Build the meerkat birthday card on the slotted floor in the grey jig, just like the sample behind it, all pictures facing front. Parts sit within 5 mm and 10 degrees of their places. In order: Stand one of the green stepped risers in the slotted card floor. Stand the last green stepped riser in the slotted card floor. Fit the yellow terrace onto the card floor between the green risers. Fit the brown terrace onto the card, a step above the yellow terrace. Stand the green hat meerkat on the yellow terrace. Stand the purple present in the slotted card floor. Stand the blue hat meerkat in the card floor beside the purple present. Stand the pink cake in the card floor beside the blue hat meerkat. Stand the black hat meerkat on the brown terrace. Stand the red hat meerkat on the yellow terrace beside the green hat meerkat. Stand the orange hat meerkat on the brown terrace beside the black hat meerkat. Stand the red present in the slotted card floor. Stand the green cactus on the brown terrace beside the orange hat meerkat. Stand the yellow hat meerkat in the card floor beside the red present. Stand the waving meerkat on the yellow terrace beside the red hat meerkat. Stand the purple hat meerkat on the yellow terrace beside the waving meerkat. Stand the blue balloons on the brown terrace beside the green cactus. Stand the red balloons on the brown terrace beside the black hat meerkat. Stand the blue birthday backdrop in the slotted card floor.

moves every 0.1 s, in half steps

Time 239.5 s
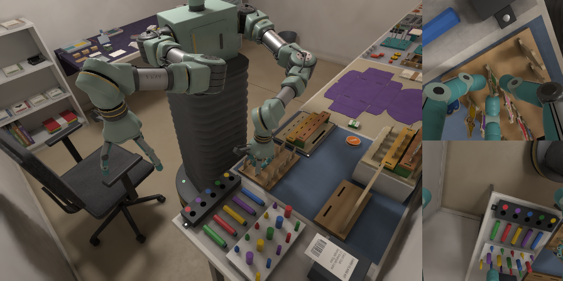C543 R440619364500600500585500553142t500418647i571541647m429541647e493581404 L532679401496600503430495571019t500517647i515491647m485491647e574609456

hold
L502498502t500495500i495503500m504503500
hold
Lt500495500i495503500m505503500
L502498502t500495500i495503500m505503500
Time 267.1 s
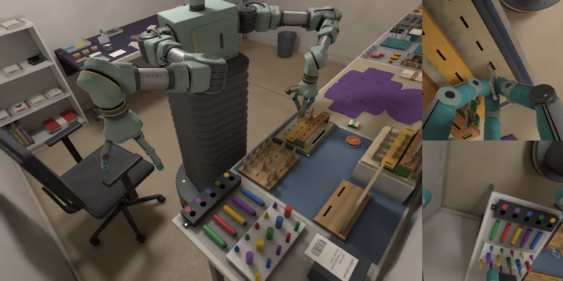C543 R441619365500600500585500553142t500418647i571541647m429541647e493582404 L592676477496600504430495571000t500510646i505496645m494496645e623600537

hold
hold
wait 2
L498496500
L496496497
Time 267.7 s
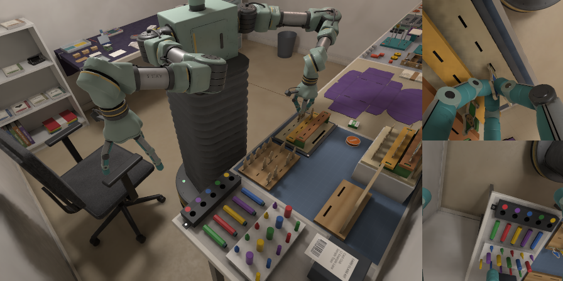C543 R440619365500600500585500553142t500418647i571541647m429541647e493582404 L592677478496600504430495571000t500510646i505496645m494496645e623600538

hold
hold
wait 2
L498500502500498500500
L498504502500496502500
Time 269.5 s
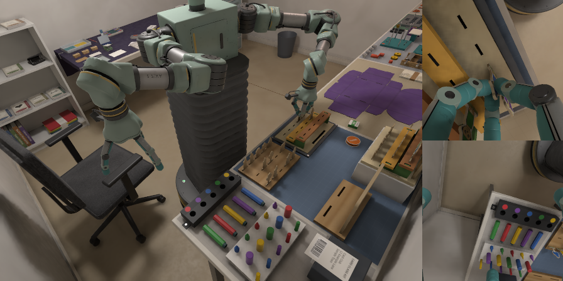C543 R440619365500600500585500553142t500418647i571541647m429541647e493582404 L592681477495600503428494569000t500510646i505496645m494496645e623603537

hold
hold
hold
Lt500490494i488508491m512508492
Lt500496498i496503497m504503497
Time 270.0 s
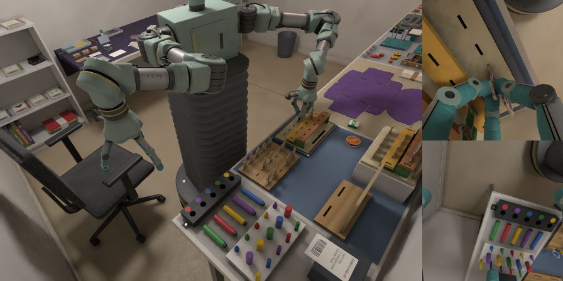C543 R440619365500600500585500553142t500418647i571541647m429541647e493582404 L592681477495600503428494569000t500510646i505496645m494496645e623603537

Lt500501500i501500500m499500500
Lt500502500i502499500m498499500
Lt500503500i502499500m497499500
Lt500504500i503498500m497498500
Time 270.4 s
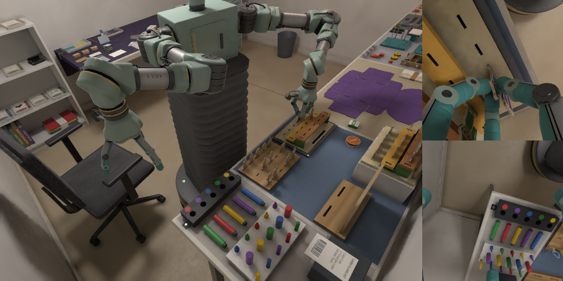C543 R440619365500600500585500553142t500418647i571541647m429541647e493582404 L592681477495600503428494569006t500513646i508495646m491494645e623603537

Lt500505500i507496500m495497501
Lt500503500i507497501m495498501
Lm496498501
hold
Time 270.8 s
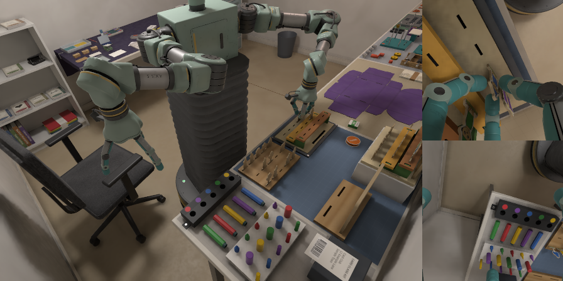C543 R440619365500600500585500553142t500418647i571541647m429541647e493581404 L592681477495600503428494569017t500517646i514492646m486492646e623603537

hold
L498496500m499500500
hold
hold
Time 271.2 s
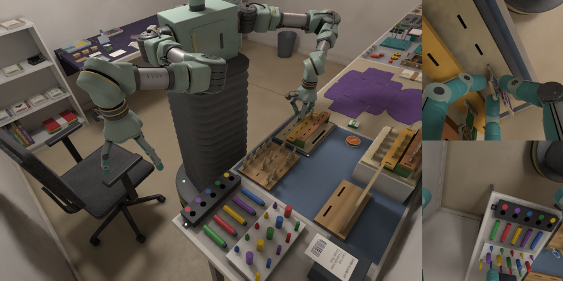C543 R440619365500600500585500553142t500418647i571541647m429541647e493581404 L592681477495600503428494569018t500517646i515492646m485491646e623603537

L498492500
L498482500
L498464500
L498440502
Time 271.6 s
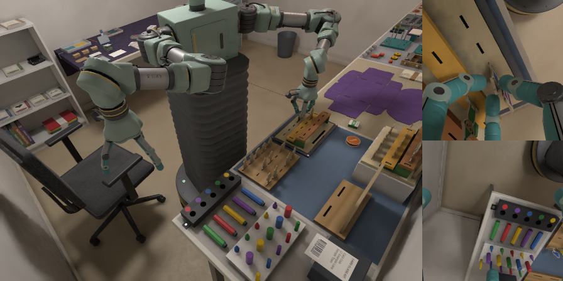C543 R440619365500600500585500553142t500418647i571541647m429541647e493582404 L592678477495600503428494569018t500517646i515492646m485491646e623602537

L494420499
L484414489
L470418475
L451432455
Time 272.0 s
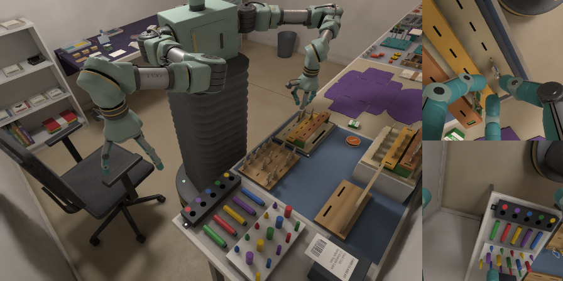C543 R440619365500600500585500553142t500418647i571541647m429541647e493581404 L590665475495600503428494569018t500517646i515492646m485491646e623596536

L432444438500502500500
L416460421
L405474413
L400488408
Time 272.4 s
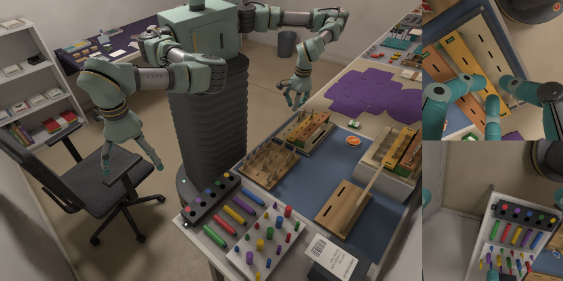C543 R440619365500600500585500553142t500418647i571541647m429541647e493582404 L576659462495600503429495570018t500517646i515492646m485491646e622594519

L400496408500502498500
L400506408e447526359
L403516412e441530370
L412532420
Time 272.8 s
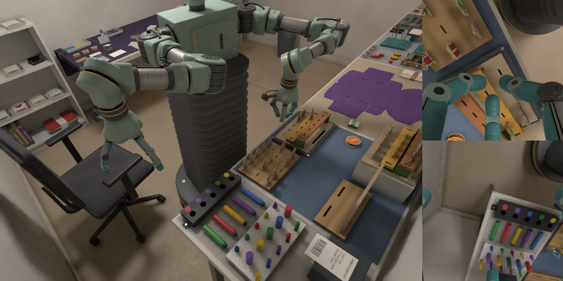C543 R440619364500600500585500553142t500418647i571541647m429541647e493582404 L560660447496600504429495570018t500517646i515492646m485491646e614597496

L426546433
L445564452500502500500
L463580469
L480588484
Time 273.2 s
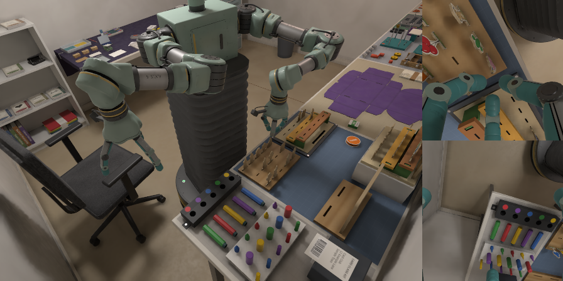C543 R440619364500600500585500553142t500418647i571541647m429541647e493581404 L551671438497600504430494571018t500517646i515492646m485491646e606604483

L491588494
L498574502
L499554504
L500528502
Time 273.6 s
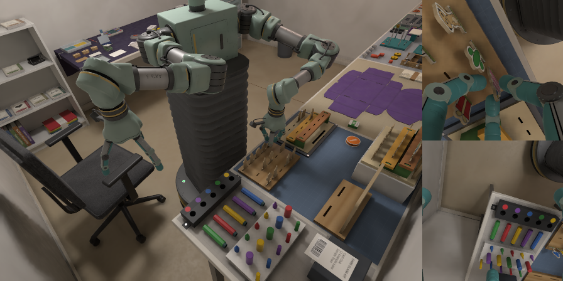C543 R440619364500600500585500553142t500418647i571541647m429541647e493581404 L551683438496600504430494571018t500517646i515492646m485491646e603612483

L500510502
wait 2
L500498502
hold
Lt500496500i496502500m504502500
hold
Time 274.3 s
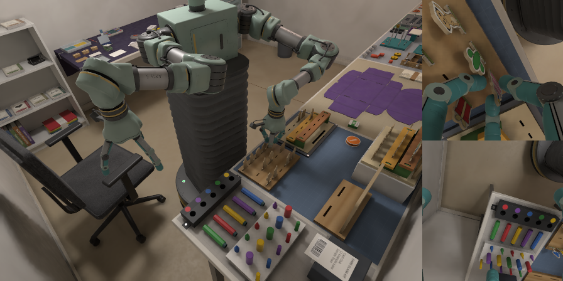C543 R440619364500600500585500553142t500418647i571541647m429541647e493581404 L551684438496600504430495571016t500516646i514492647m486492646e603613483

Lt500496500i496503500m504502500
Lt500496500i496503500m504502500
Lt500496500i496503500m504502500
Lt500496500i495503500m504503500
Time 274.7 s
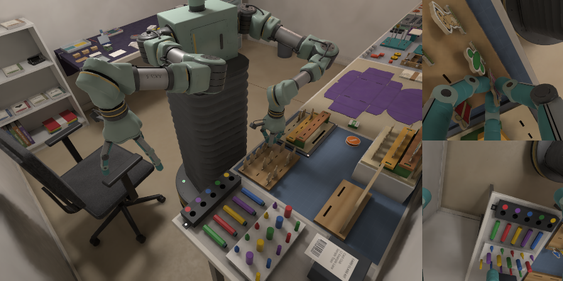C543 R440619364500600500585500553142t500418647i571541647m429541647e493581404 L551684438496600504430495571006t500511647i510495647m491494647e603613483

Lt500501500i499500500m504503500
Lm505503499
Lt500495498i494504497m504503497
Lt500488495i487508492m510507493
